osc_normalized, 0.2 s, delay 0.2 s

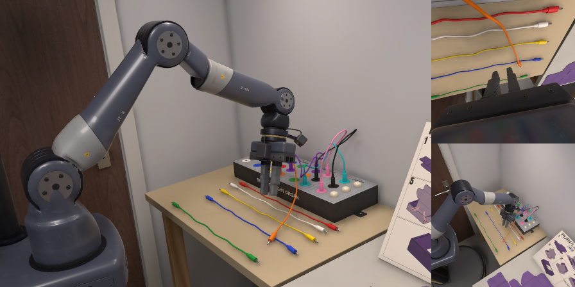R 549 -23 88, -33 -25 -91, 37 -92 12, 19. Base. Camera 61 -956 554, 34 89 -30, 91 -39 -11

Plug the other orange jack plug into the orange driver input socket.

[-0.057, -0.150, -0.103, -0.026, 0.193, 0.094, 0.65, 0.000, 0.000, 0.000]
